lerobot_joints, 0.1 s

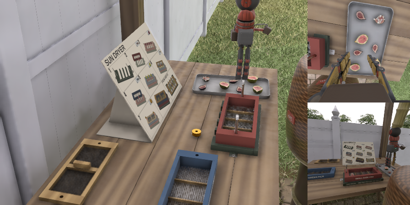R joints 33 1 38 121 -11 19 -15, 331 -212 92, -1 -6 -100, -13 -99 6, 57. Torso joints 282. Camera 737 1114 672, -4 -88 -47, -100 6 -2
{"j1.pos": 32.6, "j2.pos": 1.4, "j3.pos": 37.6, "j4.pos": 121.1, "j5.pos": -10.8, "j6.pos": 18.8, "j7.pos": -14.9, "grip.pos": 43, "t1.pos": 282.5}

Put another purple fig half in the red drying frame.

{"j1.pos": 32.4, "j2.pos": 2.8, "j3.pos": 40.7, "j4.pos": 119.7, "j5.pos": -15.7, "j6.pos": 15.4, "j7.pos": -9.6, "grip.pos": 43, "t1.pos": 282.6}
